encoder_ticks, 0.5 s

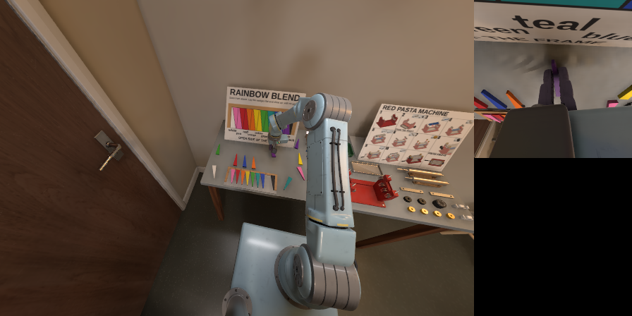R joints -4 58 15 85 -32 46 -2, 636 135 24, 0 0 -100, 31 -95 0, 9. Torso joints 526. Camera 12 201 724, 58 13 -80, 22 -98 0
1998,2706,2215,3014,1687,2574,2022,9,526

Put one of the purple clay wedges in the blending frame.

1932,2614,2114,3153,1841,2490,2397,0,526
